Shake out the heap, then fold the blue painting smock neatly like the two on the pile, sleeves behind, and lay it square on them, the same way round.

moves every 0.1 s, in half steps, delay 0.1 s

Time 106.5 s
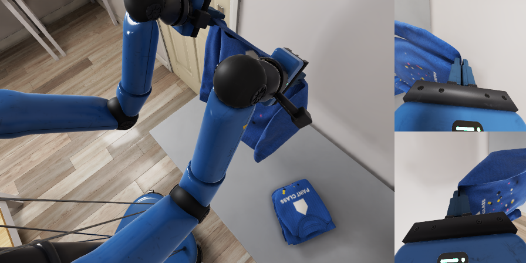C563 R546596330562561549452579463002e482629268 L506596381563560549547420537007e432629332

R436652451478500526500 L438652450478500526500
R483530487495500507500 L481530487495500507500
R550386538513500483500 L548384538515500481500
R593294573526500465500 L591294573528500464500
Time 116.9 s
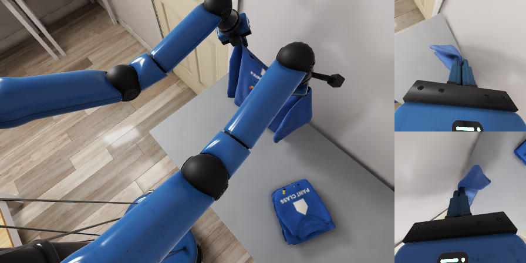C563 R568642355539587531479541411002e493607278 L529642405539587531591459498007e440610345

hold
hold
hold
hold
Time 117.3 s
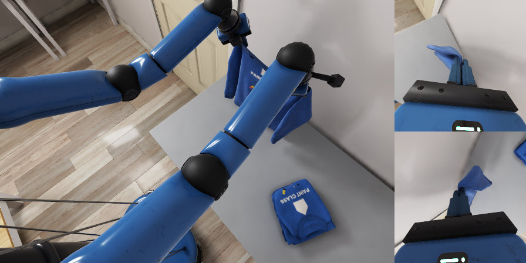C563 R568642355539587531479541411002e493607278 L529642405539587531591459498007e440610345

hold
hold
hold
hold
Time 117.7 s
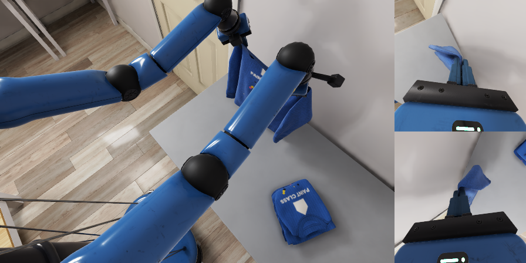C563 R568642355539587531479541411002e493607278 L529642405539587531591459498007e440610345

hold
hold
hold
hold
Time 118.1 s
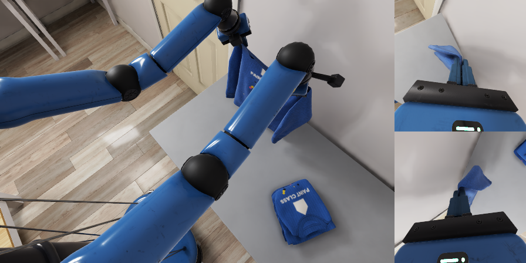C563 R568642355539587531479541411002e493607278 L529642405539587531591459498007e440610345

hold
hold
hold
hold
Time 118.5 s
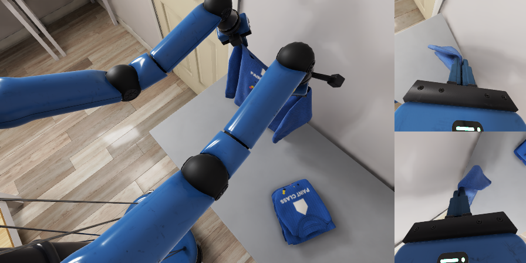C563 R568642355539587531479541411002e493607278 L529642405539587531591459498007e440610345

hold
hold
hold
R497518496 L498518498
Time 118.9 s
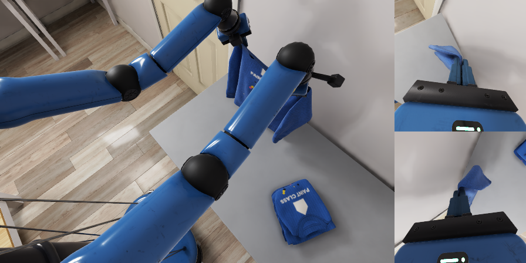C563 R568642355539587531479541411002e493607278 L529642405539587531591459498007e440610345

R495538495 L495538495
R491546494 L492546491
R491542494 L492544491
R488542490 L488542490
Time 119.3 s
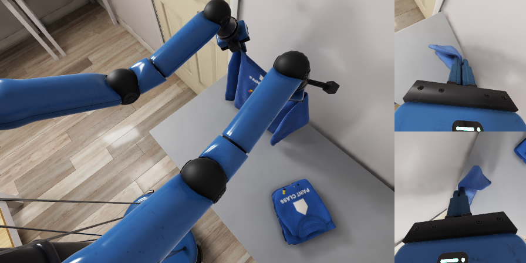C563 R567649355539587531479541411002e492611277 L528649404539587531591459498007e439614344

R486538488502500498500 L486540488
R483536487 L483536487500500498500
R481536485 L481534485
R476534482502500498500 L477532484
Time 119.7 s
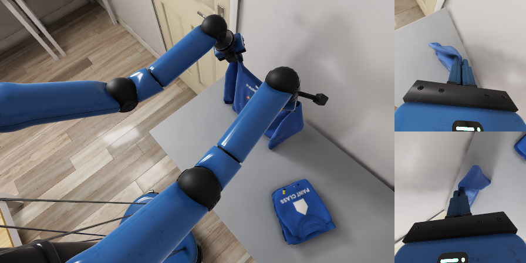C563 R564658352540586531480541411002e489618274 L525658402540586531591459498007e435620341

R474532478 L474532480502500498500
R473532476 L471532477
R471530477502500498500 L471530475502500498500
R469532475 L469530475
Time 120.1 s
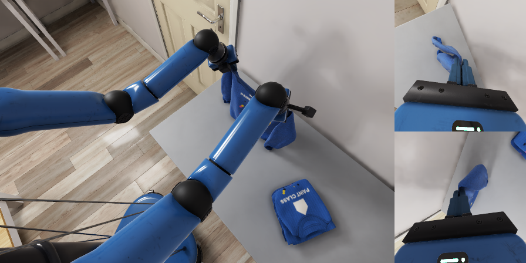C563 R559664349541586532480542412002e484627269 L520664399541586531591458498007e429629337

R469532475502500498500 L469532475502498498500
R469532475 L469534475
R469534475504504499500 L469534475499498496500
R469534475 L469532475499496496500
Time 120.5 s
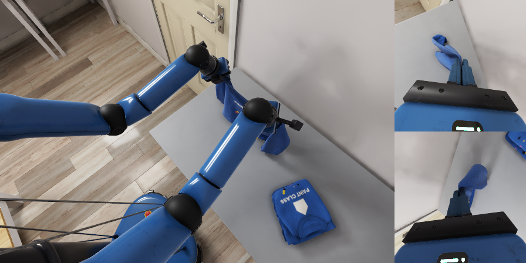C563 R552672343542585533481544412002e477636262 L513672393542585533590456499007e422638332

R467534476504504499500 L469534475499494496500
R467534476504504499500 L467534474499496496500
R467534474504504499500 L466534472499496496500
R466534472504504499500 L466534472499496496500
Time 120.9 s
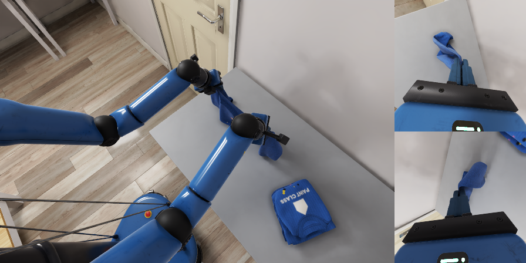C563 R546679338543583534478547414002e470643255 L507679388543584534589454502007e413645326

R464536472504504499500 L464536472501496496500
R464536472504504499500 L464534472501496496500
R464534472504504499500 L464534472499496496500
R464536472504506499500 L464534472499494496500
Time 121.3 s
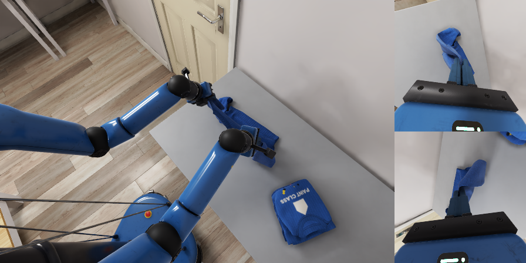C563 R537688331545582536475550417002e463649247 L498688381545582535587451504007e404650320

R467536474506506499500 L464536472499494496500
R466536472506506499500 L467536474499494492500
R464536472508506501500 L467536474498494490500
R465536474510508500500 L464536472499492492500
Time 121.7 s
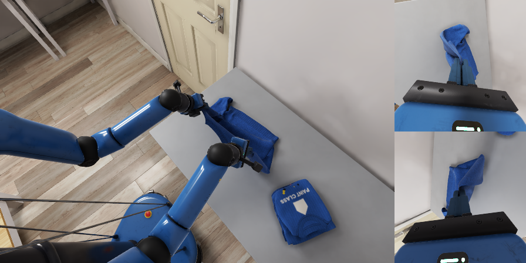C563 R530696325547580537472553420002e455654239 L491696375547580537584447509007e394654314

R464536472510508500500 L464536470499492492500
R464536472510508498500 L464536470498492490500
R464538472510508498500 L464538472498492490500
R464538472508508501500 L464536472498492490500
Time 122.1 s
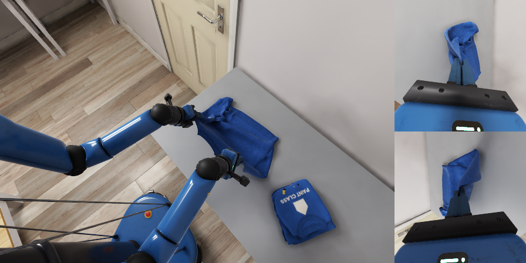C563 R522704319550577540467559426002e448656230 L483704369550578538580442514007e383657308

R464536472508508501500 L464536472499492492500
R465536474510508498500 L464536472499492492500
R467536474510508498500 L466536472498492490500
R466534472510508500500 L467534474498492490500
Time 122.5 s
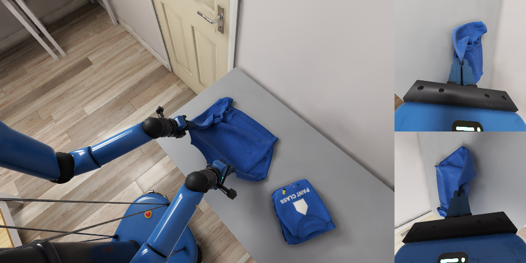C563 R514713313552574542463564432002e442658221 L475712363552575541575437520007e374658302

R467534474510508500500 L467534476498492490500
R469534475510510500500 L469534475498490490500
R471532477513510502500 L471534475496490489500
R472534479513510502500 L473532476496490487500
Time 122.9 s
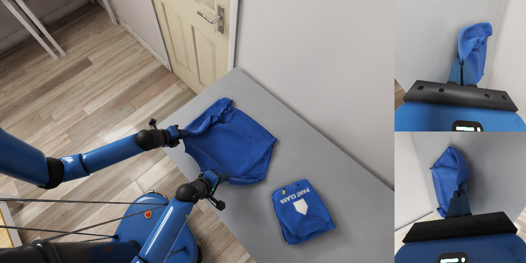C563 R507720308555571544459569440002e438658214 L468720357555571543568432526007e366657298

R474534478513510502500 L474530478496490487500
R474530478513510502500 L474532478494490489500
R474528478515512503500 L474530478494490489500
R472526479515512503500 L472526479496488487500
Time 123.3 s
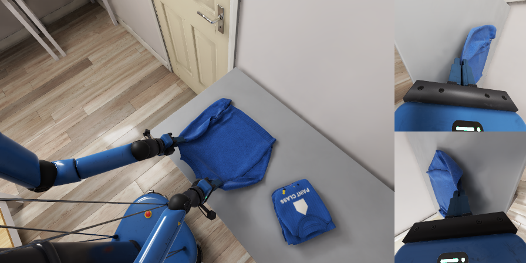C563 R501728303558567546454574450002e436657209 L462727352558568545559427534007e360657296

R471524477513510502500 L469522477496490489500
R469520475508506499500 L467520474499494492500
R467516474506502497500 L467518474501498494500
R466516472 L466514472503500495500
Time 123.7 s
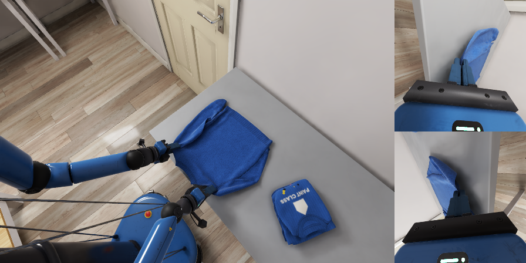C563 R495732299560564548450577460002e435657204 L456732348560565547551424540007e354655295

R469512473504500497500 L467510474
R481506483 L479506484502500498500
R493502495
hold
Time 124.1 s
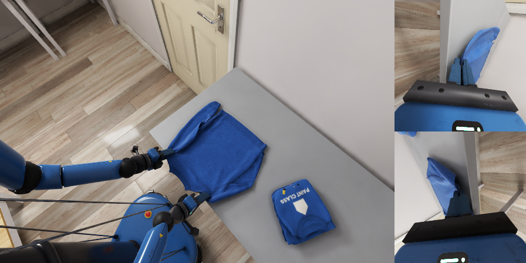C563 R488735293562561549452579463002e435656199 L449735342562562549548421538007e349654295

hold
hold
hold
hold
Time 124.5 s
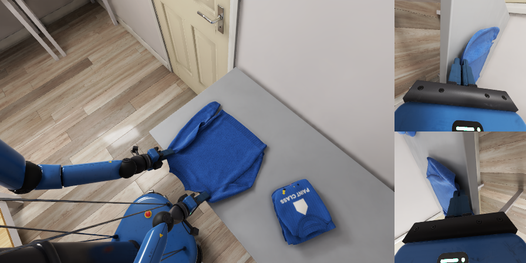C563 R488736293562561549451579462002e435656199 L449735342562562548548421538007e349654295

hold
L500500500
hold
hold
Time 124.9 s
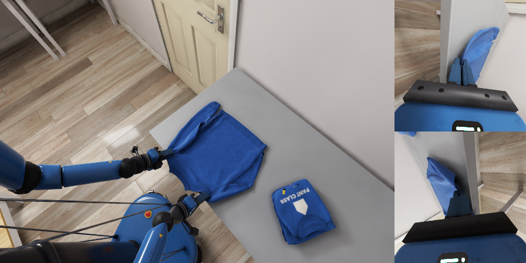C563 R488736293562561549452579463002e435656199 L449735342562562549548421538007e349654295

hold
hold
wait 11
Re499508496 Le496506499
Re499514492 Le491512498
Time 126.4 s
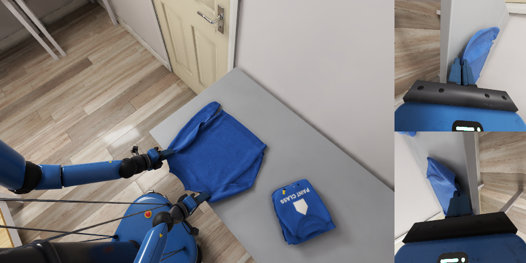C563 R488736293562561549452579463002e435656199 L449735342562562549548421538007e349654295

Re498516490 L500498500e489516498
R500498498e498518488 Le489516498
Re498522488 Le487520496
Re497526486 Le485524497
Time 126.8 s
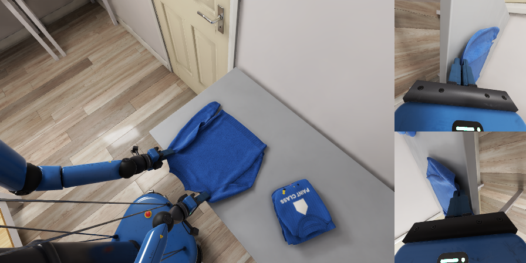C563 R488736293562561549451579462002e435659197 L449735342562562548548421538007e347657294

R500498500e497528486 Le485526497
Re497530486 L500498500e485528497
Re497532486 Le485532497
Re497536486 Le485534497
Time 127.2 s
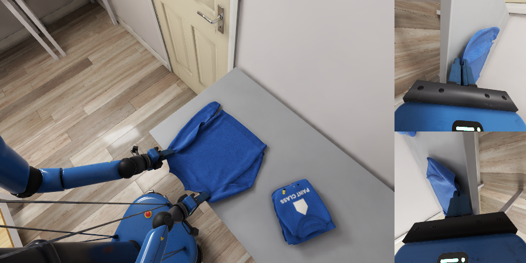C563 R488736293562561549451579462002e434665194 L449735342562562549548421538007e344663294

R500498500e497536486 Le485536497
Re498538488 Le487536496
Re498538488 Le487536496
Re498538490 Le489536496
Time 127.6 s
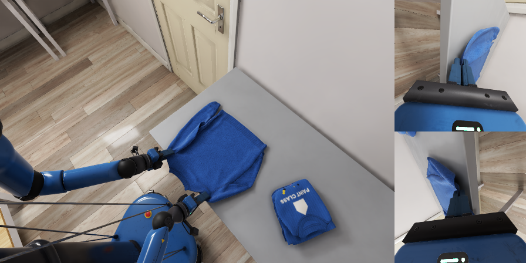C563 R488735293562561549451579462002e433673191 L449735342562562548548421538007e340671293

Re498538490 Le489536498
Re499538492 Le491536498
Re499538494 Le491536498
Re499538494 Le493536497
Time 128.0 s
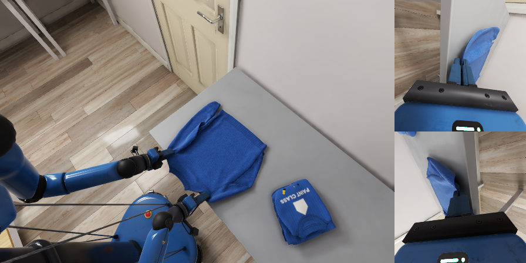C563 R488735293562561549451579462002e432681188 L449735342562562548548421538007e338679292

Re499538496 Le494538499
R500500500e499540496 Le494538499
Re500540498 Le496538499
R500500502e500540498 Le496538499
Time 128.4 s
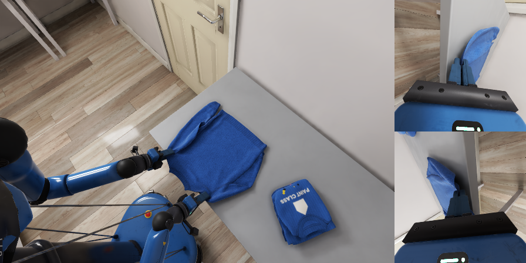C563 R488735293562561549451579462002e432690187 L449735342562562549548421538007e336687291

Re500538500 Le498536500
Re500532500 Le500532500
R500500500e500524500 L500500500e500524500
Re500520500 Le500520500
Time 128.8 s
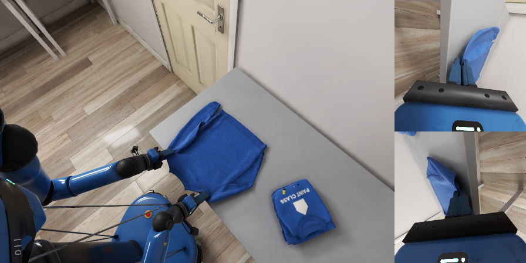C563 R488735293562561549451579462002e432698186 L449735342562562548548421538007e336695291

L500502500
Re500512502 Le502512500
R500502500
hold
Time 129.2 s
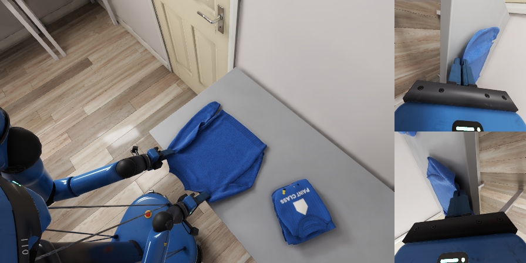C563 R488735293562561549451579462002e432701186 L449735342562562549548421538007e336698291

hold
hold
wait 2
R502496502500500500511
R505494503500500500519
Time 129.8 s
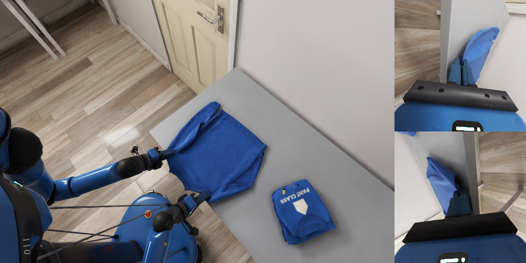C563 R488736293562561549451579462002e432702186 L449735342562562549548421538007e336698291

R505492503
R503492504
R502496502
hold
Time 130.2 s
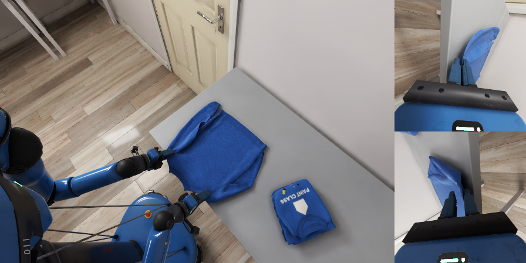C563 R489734294562561549451579462021e432702187 L449735342562562549548421538007e336698291

hold
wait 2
R488488490
R476476480
R472472479
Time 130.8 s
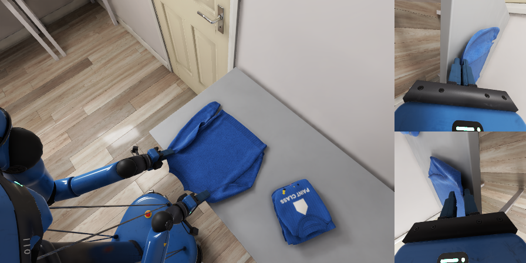C563 R487732292562561549451579462021e432702186 L449735342562562549548421538007e336698291

R474474480
R484484489
R495496495
hold
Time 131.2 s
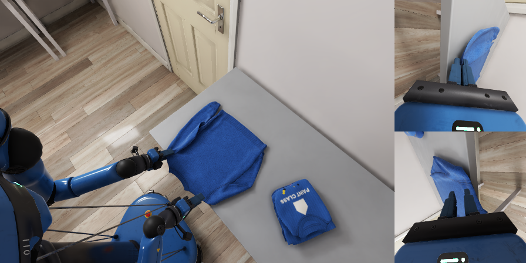C563 R482728289562561549451579463021e434700181 L449735342562562549548421538007e336698291

hold
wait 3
R502498502500502502505
R514486508504510509500
R526474511506520519510
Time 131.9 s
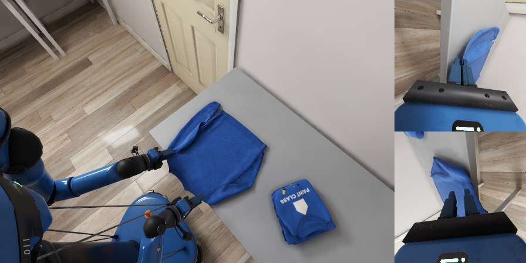C563 R483728289562562548450578464021e434700181 L449735342562562549548421538007e336698291

R533468512509526525500
R533468514509526527505
R533470514509526525500
R535470514509526525505
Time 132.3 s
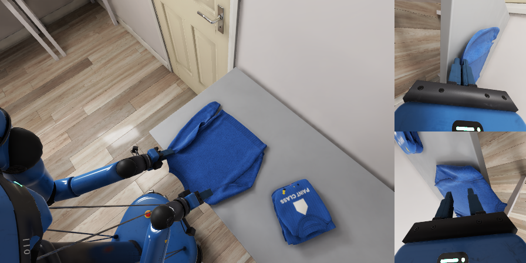C563 R490721292558570542430569480036e432704193 L449735342562562549548421538007e336698291

R535472514509526525500
R535476514509524525504
R535480514509524525500
R535482514507526525505
